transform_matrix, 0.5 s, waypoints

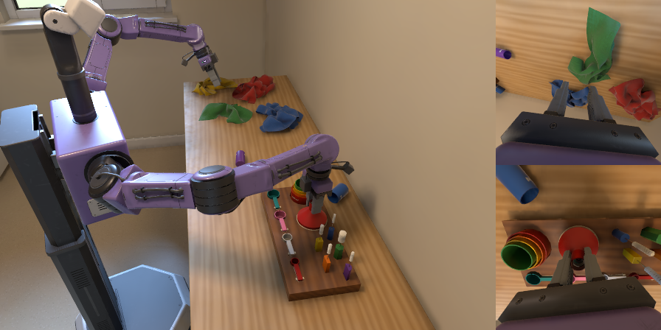R 588 -384 90, 1 -1 -100, -14 -99 0, 24. L 595 373 178, 30 -30 -91, 45 88 -15, 37. Base. Camera 69 -991 844, 35 71 -61, 90 -45 0
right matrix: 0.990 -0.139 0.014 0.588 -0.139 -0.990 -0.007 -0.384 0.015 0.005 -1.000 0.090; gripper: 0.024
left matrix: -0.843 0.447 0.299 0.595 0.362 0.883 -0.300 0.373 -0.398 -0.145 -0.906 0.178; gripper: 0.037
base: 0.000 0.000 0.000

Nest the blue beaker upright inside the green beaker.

right matrix: 0.992 -0.122 0.022 0.591 -0.121 -0.993 -0.009 -0.383 0.023 0.006 -1.000 0.119; gripper: 0.059
left matrix: -0.843 0.447 0.299 0.595 0.362 0.882 -0.301 0.374 -0.398 -0.145 -0.906 0.178
